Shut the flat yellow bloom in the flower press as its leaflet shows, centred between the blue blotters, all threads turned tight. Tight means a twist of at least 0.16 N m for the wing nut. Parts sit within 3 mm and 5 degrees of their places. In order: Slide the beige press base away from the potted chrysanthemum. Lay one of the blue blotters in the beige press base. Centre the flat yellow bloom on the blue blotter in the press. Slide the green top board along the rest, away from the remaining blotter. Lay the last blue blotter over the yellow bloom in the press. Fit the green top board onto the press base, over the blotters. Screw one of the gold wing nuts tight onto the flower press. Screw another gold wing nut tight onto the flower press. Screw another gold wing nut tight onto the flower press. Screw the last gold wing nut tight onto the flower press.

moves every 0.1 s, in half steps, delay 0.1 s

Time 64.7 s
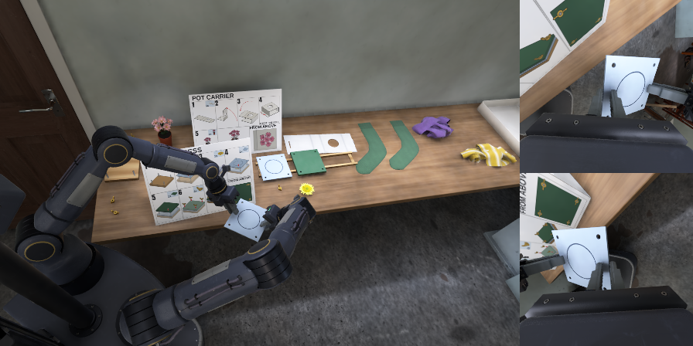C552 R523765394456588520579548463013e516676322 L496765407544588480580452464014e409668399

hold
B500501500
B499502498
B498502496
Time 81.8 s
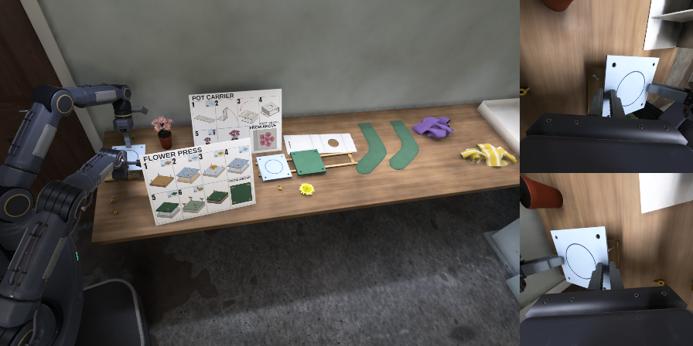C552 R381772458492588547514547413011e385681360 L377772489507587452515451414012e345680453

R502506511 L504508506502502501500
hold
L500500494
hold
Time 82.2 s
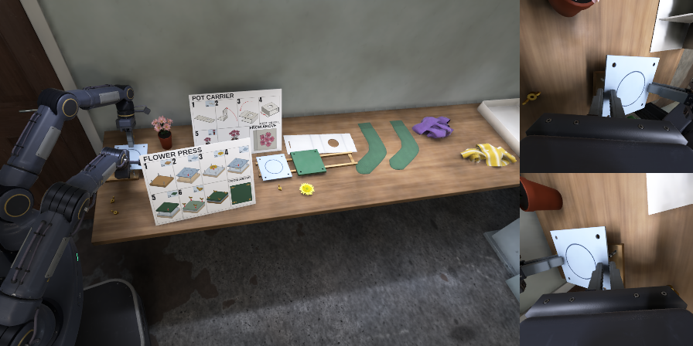C552 R381774461492588547513548413011e385686363 L377774492507588453514452413012e347685455

L500502494498500499500
R501496498
hold
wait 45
R492494493 L493498489
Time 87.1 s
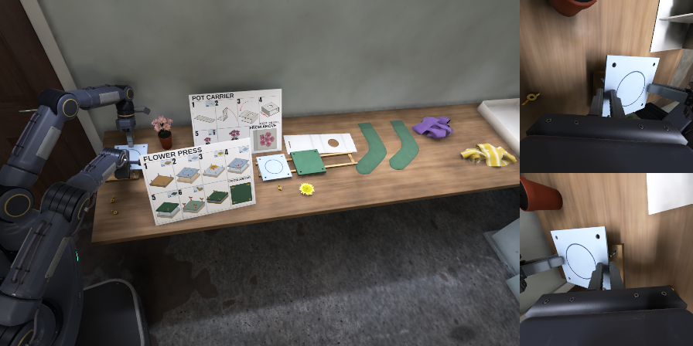C552 R381774461492588547513548413011e384686363 L377774492507588452514452413012e347685456

R483494489 L484498486
R479494488 L479496482
R479494486501502498500 L481496482500502500500
R488494492 L488498485
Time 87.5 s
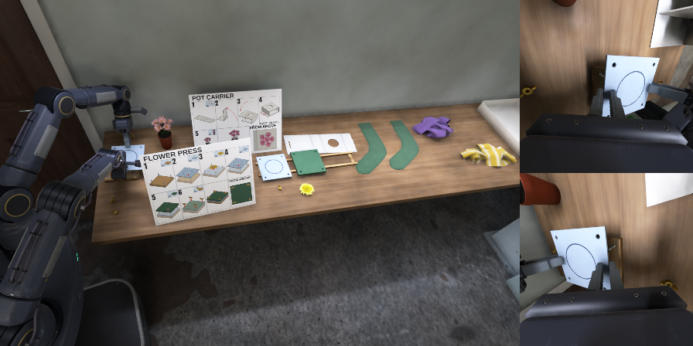C552 R378774459492588547513548413011e383684363 L374774490507588452514452413012e345683455

R495496496
L500500494498500499500
L500500494
hold
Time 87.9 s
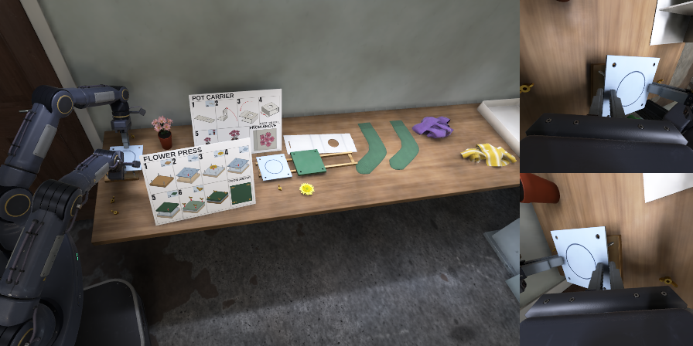C552 R377774458493588547512548413011e381683363 L373774490507588452513452413012e344681454

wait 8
R499498497 L498500493
R495498496 L494502492
R492500497502498501500 L491502490
R492500497 L490504492500498500500
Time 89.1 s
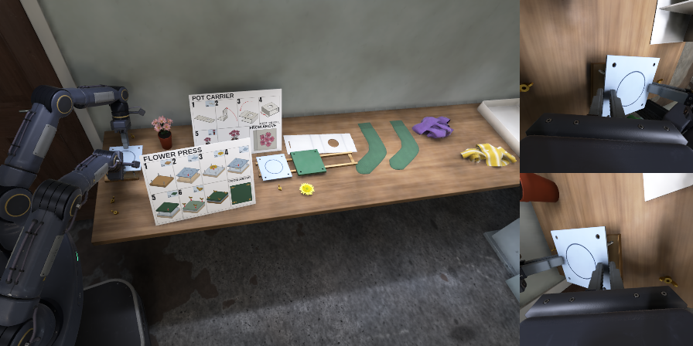C552 R376774458493588547513548413011e381682363 L372774489507588452513452413012e344681455

R492500497 L491504490
R491500497 L489504490
R489502496 L489504490
R491502497500498500500 L490504492
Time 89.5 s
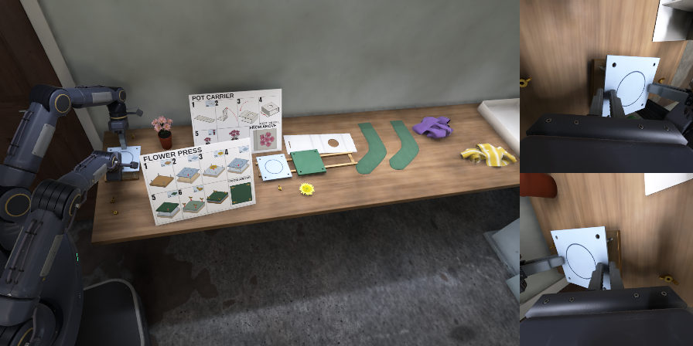C552 R374775458493588547513548413011e380682363 L370775489507588453514452413012e343680454

R491502497 L490504492
R491500497 L491504490499498502500
R491500495 L491504490
R492502497502500501500 L493506491
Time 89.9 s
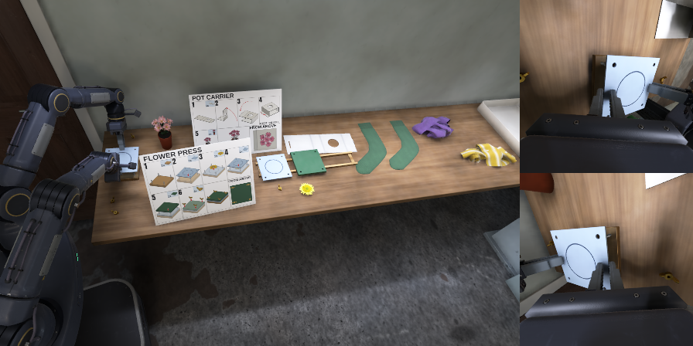C552 R372776457492588547514548413011e379683363 L368776489507588453515452413012e342680454

R494504498 L494508494
R498506499 L496510492498500499500
R501506498 L498510493
R501506498 L500510494
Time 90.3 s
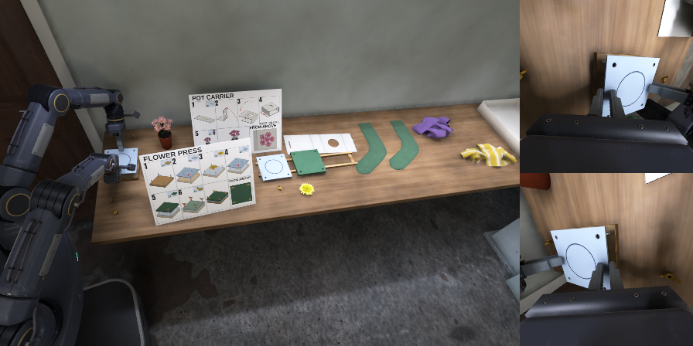C552 R371778457492588547514548413011e379683363 L367778488507588453515452413012e342680455

R501506498 L500510494
R501508498 L500512494
R501508498 L500512494
R500508500 L500512494
